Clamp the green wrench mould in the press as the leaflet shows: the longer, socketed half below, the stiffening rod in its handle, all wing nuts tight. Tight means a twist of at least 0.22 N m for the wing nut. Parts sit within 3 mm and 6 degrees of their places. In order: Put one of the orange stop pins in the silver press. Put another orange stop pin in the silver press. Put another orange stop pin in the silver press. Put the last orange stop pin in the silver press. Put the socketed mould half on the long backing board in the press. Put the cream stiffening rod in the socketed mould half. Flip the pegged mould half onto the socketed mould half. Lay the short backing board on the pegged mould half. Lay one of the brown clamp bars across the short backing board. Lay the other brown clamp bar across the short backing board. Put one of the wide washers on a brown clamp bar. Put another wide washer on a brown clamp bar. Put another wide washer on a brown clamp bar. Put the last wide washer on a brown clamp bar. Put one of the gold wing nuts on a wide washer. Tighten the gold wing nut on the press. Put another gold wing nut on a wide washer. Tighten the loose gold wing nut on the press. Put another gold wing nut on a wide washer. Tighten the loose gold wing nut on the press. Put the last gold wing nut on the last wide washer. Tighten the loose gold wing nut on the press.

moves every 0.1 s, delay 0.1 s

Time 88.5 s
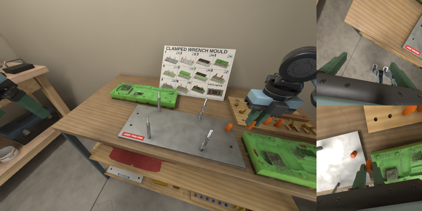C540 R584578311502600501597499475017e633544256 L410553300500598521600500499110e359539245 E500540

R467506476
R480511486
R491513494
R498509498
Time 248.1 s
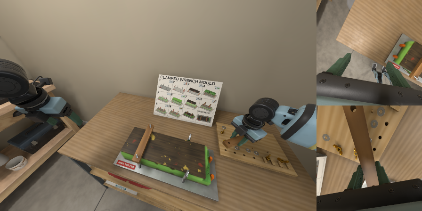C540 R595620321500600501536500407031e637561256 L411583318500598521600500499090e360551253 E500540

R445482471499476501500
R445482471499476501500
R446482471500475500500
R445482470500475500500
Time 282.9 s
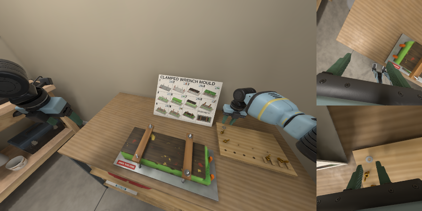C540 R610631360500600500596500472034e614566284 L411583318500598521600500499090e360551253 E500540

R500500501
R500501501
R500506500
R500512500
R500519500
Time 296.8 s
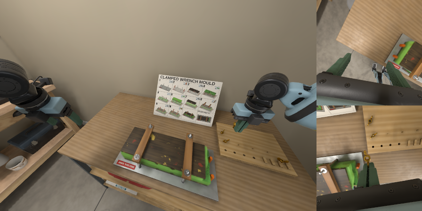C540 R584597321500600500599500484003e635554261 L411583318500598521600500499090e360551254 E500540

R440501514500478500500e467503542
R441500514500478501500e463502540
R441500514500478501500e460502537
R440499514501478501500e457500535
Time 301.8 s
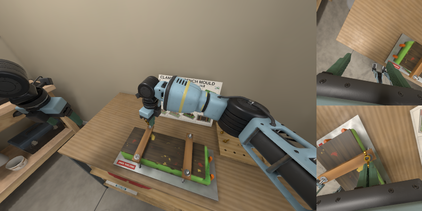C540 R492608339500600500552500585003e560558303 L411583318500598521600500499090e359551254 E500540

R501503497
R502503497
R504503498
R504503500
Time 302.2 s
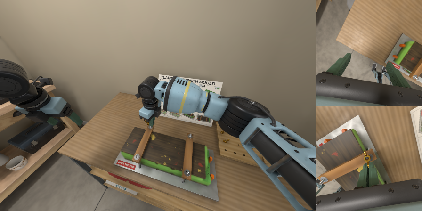C540 R492608339500600501552499585003e561558303 L411583318500598521600500499090e360551253 E500540

R503503502
R502503503
R501503503
R499503503
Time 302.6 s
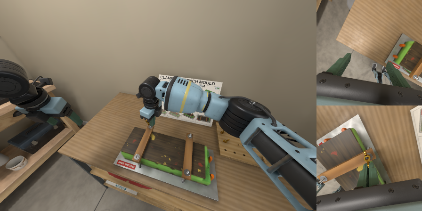C540 R493608339500600500552500585003e561558303 L411583318500598521600500499090e360551254 E500540

R498503502
R498503500
R498503498
R499503496
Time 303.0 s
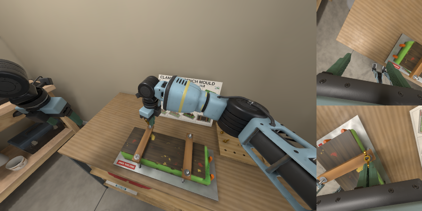C540 R492608340500600500552500585003e560558303 L411583318500598521600500499090e360551254 E500540

R501503496
R503503497
R504503498
R504503500
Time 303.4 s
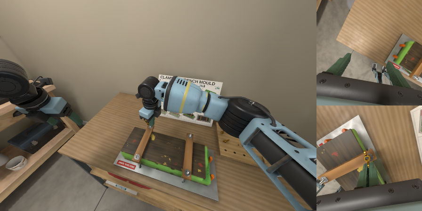C540 R492608339500600501552500585003e561558303 L411583318500598521600500499090e360551253 E500540

R503503502
R502503503
R501503503
R500503503
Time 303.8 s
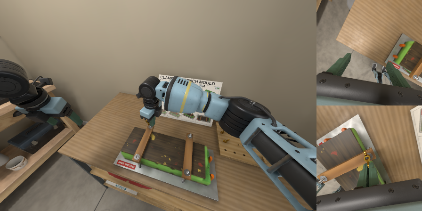C540 R493608339500600500552500585003e561558303 L411583318500598521600500499090e360551254 E500540

R499503501
R500503499
R500503498
hold
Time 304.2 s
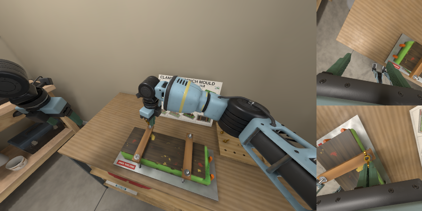C540 R493608340500600500552500585003e560558303 L411583318500598521600500499090e360551254 E500540

hold
R498503500
R497503500
R497503499
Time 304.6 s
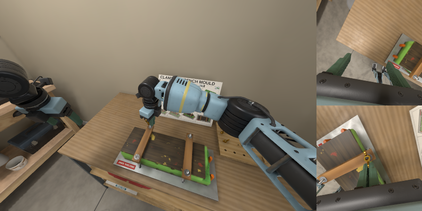C540 R492608340500600500552500585003e560558303 L411583318500598521600500499090e359551254 E500540

R499503497
R501503496
R504501497
R506500498
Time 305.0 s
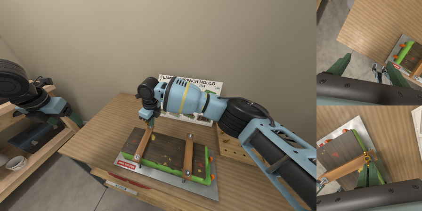C540 R492609338500600500552500585003e560559303 L411583318500598521600500499090e360551253 E500540

R507500501
R508500503
R507500504
R506500505
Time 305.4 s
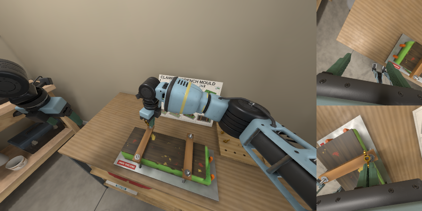C540 R492609339498600500551501586003e561559303 L411583318500598521600500499090e360551254 E500540

R504500506
R502500505
R501500501e498495501
R500500497
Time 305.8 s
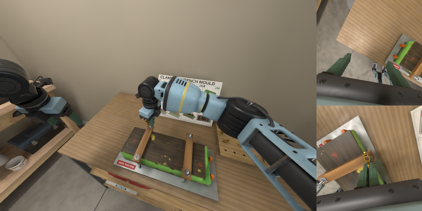C540 R492608340500600500552500585003e559558303 L411583318500598521600500499090e360551253 E500540

R500500495
R502500495
R505500497
R506500499
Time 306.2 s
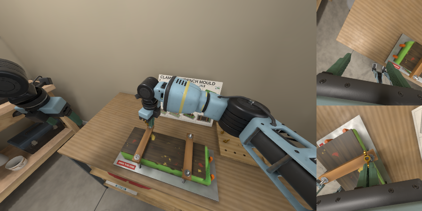C540 R492608338500600500552500585003e560558303 L411583318500598521600500499090e360551253 E500540

R507500501
R508500503
R507500505
R506500506
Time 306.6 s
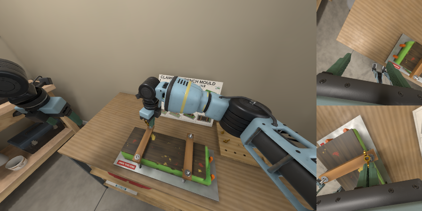C540 R492608338498600500551501586003e562558303 L411583318500598521600500499090e360551253 E500540

R504501506
R504501502
R503500498
R503500497
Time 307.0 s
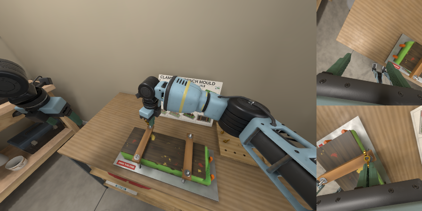C540 R492608339499600500552500585003e560558303 L411583318500598521600500499090e360551253 E500540

hold
hold
R503504497
R502507496
R502510495
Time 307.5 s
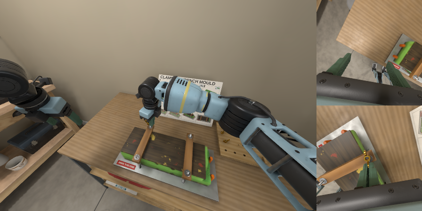C540 R492608339499600501552499585003e561558303 L411583318500598521600500499090e360551253 E500540

R500513495498500499540
R494512495498500499540
R486505497499500499540
R487496497499500499530
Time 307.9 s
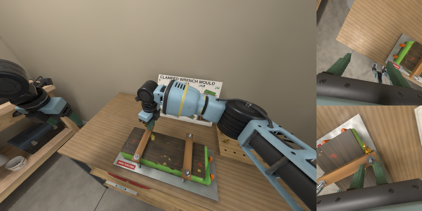C540 R490612338500600501553500585032e559560303 L411583318500598521600500499090e359551253 E500540

R495496493500499500500
R508498487500495500500
R516499482500490500500
R508500480499488500500
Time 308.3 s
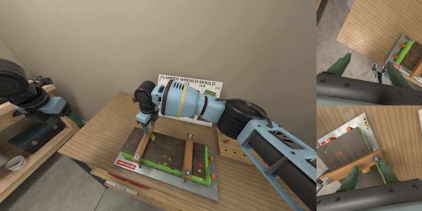C540 R490611334500600500548499588054e559560303 L411583318500598521600500499090e360551253 E500540

R495500482499488500500
R483500489500488500500e487497500
R477501499500488500500e478495499
R479501510500488500500
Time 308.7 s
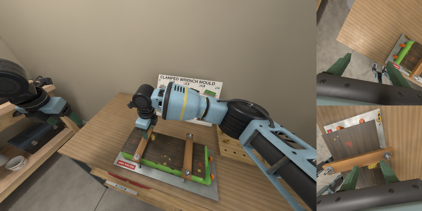C540 R487611328500600500531500595054e561560303 L411583318500598521600500499090e360551254 E500540

R487501517500488500500
R501500519500488500500
R514500517500488500500
R525500510500489500500
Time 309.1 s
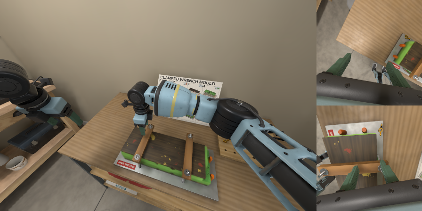C540 R484611335500600500513500599054e553559303 L411583318500598521600500499090e360551253 E500540

R530500501500489500500
R526500491500488500500
R518501484500488500500
R504501481500489500500
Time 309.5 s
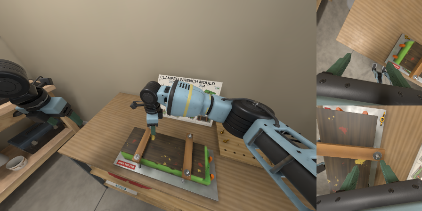C540 R495611334500600500495500600054e564559303 L411583318500598521600500499090e359551253 E500540

R491500482500488500500
R481500489499488500500
R477501498499488500500e477496501
R481501508500488500500
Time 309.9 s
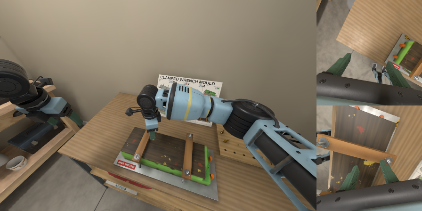C540 R490611328500600500477500597054e564560303 L411583318500598521600500499090e360551254 E500540

R490499517500489500500
R504500521500489500500
R517500522500488500500
R526501515500488500500
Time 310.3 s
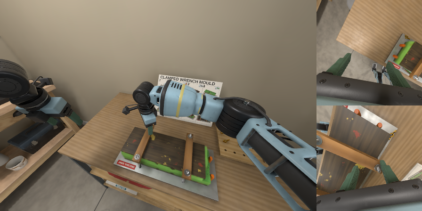C540 R489611335500600500460500591054e558558303 L411583318500598521600500499090e360551254 E500540

R528501505500488500500
R523500494500488500500
R513500485500489500500
R500500480500489500500
